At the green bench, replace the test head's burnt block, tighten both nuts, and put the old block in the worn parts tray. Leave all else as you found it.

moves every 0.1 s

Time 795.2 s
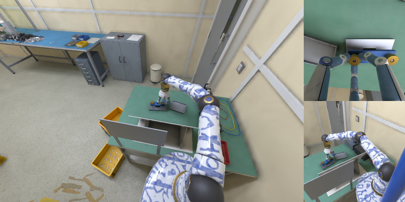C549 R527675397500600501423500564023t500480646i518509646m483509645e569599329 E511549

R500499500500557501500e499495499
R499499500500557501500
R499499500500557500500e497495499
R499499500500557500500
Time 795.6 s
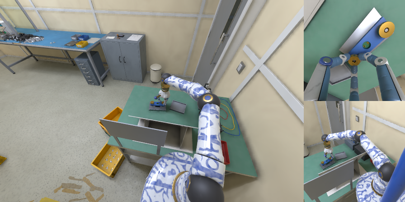C549 R527675397500600500498500600023t500480646i517510646m483509645e568597329 E511549

R499499500500556500500
R499499500500556500500t500512494i486491492m514493493e497494499
R500499500500557500500
R500499500500557500500
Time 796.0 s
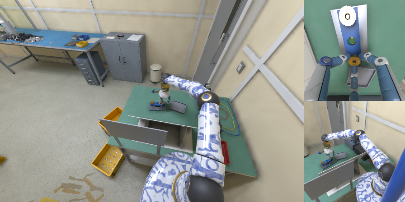C549 R526675396501600500573500568023t500480646i517510646m483510646e566594329 E511549

R500499500501557500500e496491499
R499499500501557500500
R500499500500557500500
R499499500500557500500e494493499
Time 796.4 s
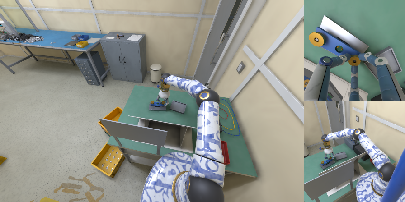C549 R525675396501600500600499490023t500481645i517510646m483510645e563590328 E511549

R499499500500553500500
R500499500500533500500
R500499500500512500500
hold
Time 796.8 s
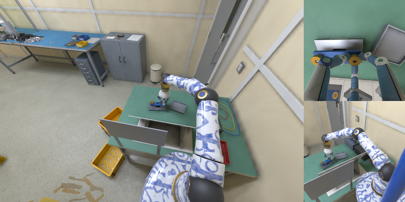C549 R525675397500600499582499443023t500481645i518510646m484511645e562588328 E511549

hold
R500499500500497500500t500508497i488492494m510493495
R500498500500492500500t500503499i496497498m503498498
R500498500500482500500t500499500i501500500m500501500
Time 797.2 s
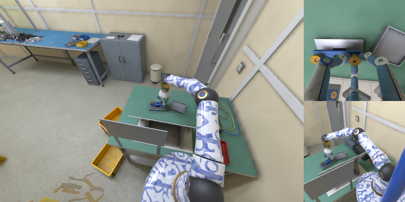C549 R525675397500600499585499447024t500480646i518510646m483510646e562588328 E511549

R500499500500471500500t500499500i501500500m499501500e505505500
R500499500500458500500t500498500i501500500m499501500
R500500500500449500500t500497500i502501500m499501500
R500500500500445500500t500497500i503502500m498502500e507509501
